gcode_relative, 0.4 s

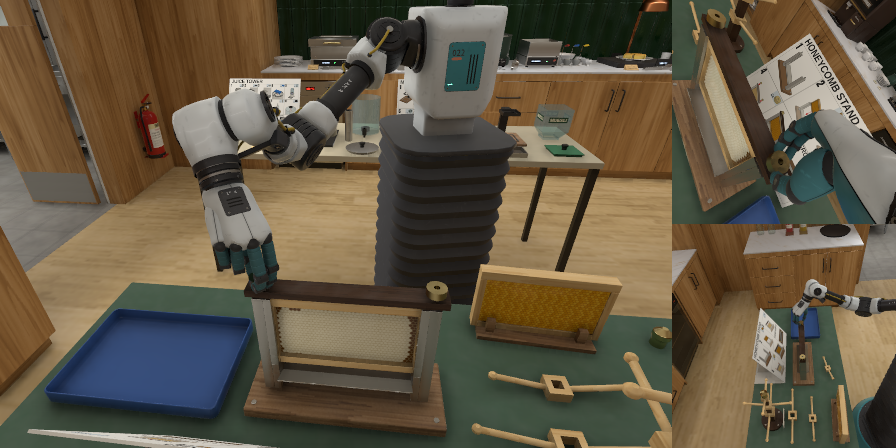R 550 -478 250, 0 -1 -100, 90 44 -1, 21, tips 13 30 124, 24 67 125, 6 65 124, -10 43 56, -22 42 51. Base. Camera 1013 -397 599, -86 7 -50, 9 100 -2

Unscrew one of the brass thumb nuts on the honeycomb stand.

G91 G1 X0.2 Y-0.3 Z0.3 A0.4 B0.0 C3.4 S25.8
M100 (thumb) -3.4 -22.4 6.0
M100 (index) 2.2 16.1 3.7
M100 (middle) 0.0 11.5 2.9
